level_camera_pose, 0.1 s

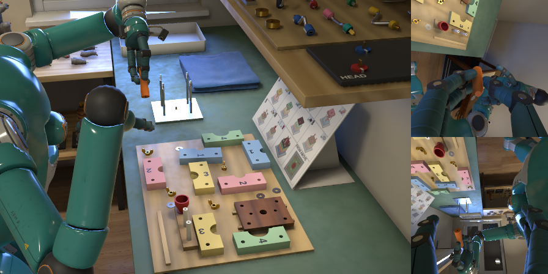R -195 545 928, -12 64 76, -99 1 -16, 126, tips 0 -75 146, 12 74 147, -12 74 147. L -150 499 1103, 17 67 -72, 37 -72 -59, 6, tips 0 11 145, 12 -12 147, -12 -11 146. Base. Camera 877, 0 52 86, 100 0 0
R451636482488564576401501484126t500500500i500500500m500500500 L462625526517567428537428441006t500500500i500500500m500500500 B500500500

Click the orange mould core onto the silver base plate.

L463633536524572435546433442000t500488495i500510496m500509496
